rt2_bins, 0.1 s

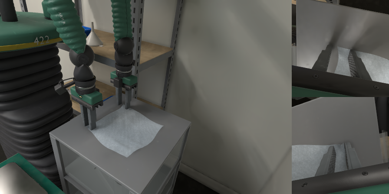R 417 -5 893, 3 0 -100, -100 9 -3, 24. L 431 183 893, 2 0 -100, 100 -9 2, 38. Camera 835 -372 1340, -40 76 -51, 85 51 9

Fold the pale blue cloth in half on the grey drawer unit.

0 130 128 128 128 128 128 211 130 128 128 128 128 128 206
